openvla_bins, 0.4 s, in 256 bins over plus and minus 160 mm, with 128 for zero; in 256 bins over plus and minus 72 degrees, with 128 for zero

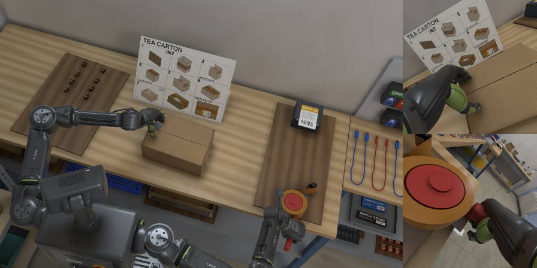R 353 395 1660, -7 52 85, 99 17 -2, 0, tips 1 27 122, 20 33 79, 5 32 79, -8 27 78, -19 28 79. L -178 -25 1712, 17 54 82, -32 82 -48, 68, tips 15 -5 124, 21 -88 125, 4 -89 125, -12 -89 121, -27 -91 109. Base. Camera 1582, 7 -52 -85

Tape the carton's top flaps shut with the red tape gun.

128 128 128 128 128 128 0 127 129 128 128 128 128 128 128 128 128 128 128 128 128 126 128 128 128 128 128 128 141 128 128 128 128 128 128 128 128 128 128 127 128 128 128 128 128 128 128
